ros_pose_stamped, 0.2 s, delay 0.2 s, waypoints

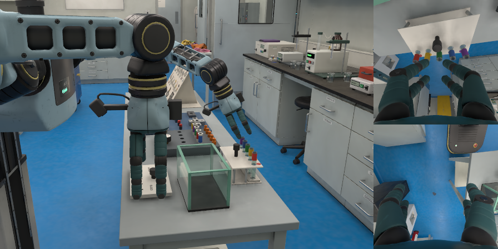R 349 -383 279, 0 0 -100, 0 100 0, 112, tips 19 -66 131, 19 66 131, -19 66 131, -19 -66 131. L 633 155 154, 46 -6 -89, 10 99 -1, 24, tips 18 20 131, 19 -20 131, -19 -20 131, -19 20 131. Base. Camera 375 -918 540, 6 95 -32, 100 -7 0
right_pose: {position: {x: 0.3495, y: -0.3833, z: 0.2788}, orientation: {x: 0.000, y: -1.000, z: -0.001, w: 0.001}}
right_gripper: {position: 0.1117}
right_thumb: {thumb_x: 0.0186, thumb_y: -0.0658, thumb_z: 0.1312}
right_index: {index_x: 0.0186, index_y: 0.0657, index_z: 0.1312}
right_middle: {middle_x: -0.0186, middle_y: 0.0657, middle_z: 0.1312}
right_ring: {ring_x: -0.0186, ring_y: -0.0657, ring_z: 0.1312}
left_pose: {position: {x: 0.6328, y: 0.1545, z: 0.1541}, orientation: {x: 0.049, y: 0.970, z: -0.019, w: 0.238}}
left_gripper: {position: 0.0242}
left_thumb: {thumb_x: 0.0182, thumb_y: 0.0204, thumb_z: 0.1314}
left_index: {index_x: 0.0186, index_y: -0.0200, index_z: 0.1310}
left_middle: {middle_x: -0.0186, middle_y: -0.0199, middle_z: 0.1309}
left_ring: {ring_x: -0.0186, ring_y: 0.0201, ring_z: 0.1310}
base: {forward: 0.0000, left: 0.0000, turn_left: 0.000}

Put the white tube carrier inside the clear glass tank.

right_pose: {position: {x: 0.3494, y: -0.3829, z: 0.2789}, orientation: {x: 0.000, y: -1.000, z: -0.001, w: 0.000}}
left_pose: {position: {x: 0.6297, y: 0.1588, z: 0.1372}, orientation: {x: -0.031, y: 0.969, z: 0.009, w: 0.244}}
left_gripper: {position: 0.0243}
left_thumb: {thumb_x: 0.0182, thumb_y: 0.0206, thumb_z: 0.1314}
left_index: {index_x: 0.0186, index_y: -0.0199, index_z: 0.1310}
left_middle: {middle_x: -0.0186, middle_y: -0.0192, middle_z: 0.1312}
left_ring: {ring_x: -0.0186, ring_y: 0.0194, ring_z: 0.1313}
base: {forward: -0.0002, left: -0.0005, turn_left: 0.000}
